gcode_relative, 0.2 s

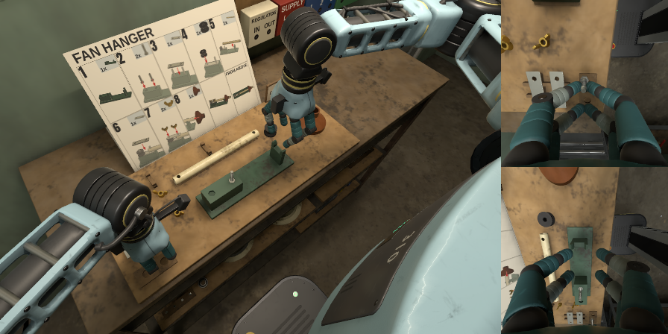R 399 -154 159, 0 0 -100, -100 3 0, 32, tips 19 -24 131, 19 24 131, -19 24 131, -19 -24 131. L 379 198 81, 0 0 -100, -100 3 0, 3, tips 19 9 131, 19 -11 132, -19 -6 130, -19 7 130. Base. Camera 161 178 625, 39 -38 -84, -64 -76 5

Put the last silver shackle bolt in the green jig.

T1 G91 G1 X0.0 Y0.0 Z0.0 A0.0 B0.0 C0.0 S31.7
T2 G91 G1 X12.4 Y-37.7 Z10.0 A0.0 B0.0 C0.0 S0.0
